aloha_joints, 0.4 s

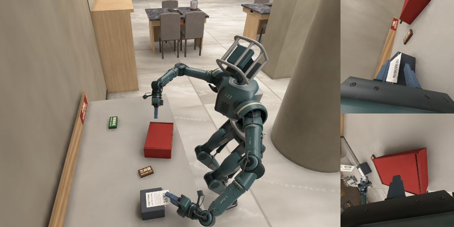R joints 93 40 -91 90 -69 58 60, 542 -73 936, 16 59 -79, -22 -76 -61, 0. L joints 76 67 -113 50 23 68 161, 558 467 859, 66 -73 -16, -23 0 -97, 38. Torso joints 304. Base. Camera 658 1036 1810, -15 -78 -61, -98 19 -1
[1.327, 1.162, -1.974, 0.866, 0.404, 1.183, 2.805, 0.35, 1.629, 0.694, -1.585, 1.563, -1.213, 1.010, 1.054, 0.00, 0.304, 0.000, 0.000, 0.000]

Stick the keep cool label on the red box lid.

[1.326, 1.161, -1.974, 0.864, 0.404, 1.184, 2.804, 0.00, 1.629, 0.694, -1.585, 1.564, -1.213, 1.009, 1.055, 0.00, 0.304, 0.000, 0.000, 0.000]
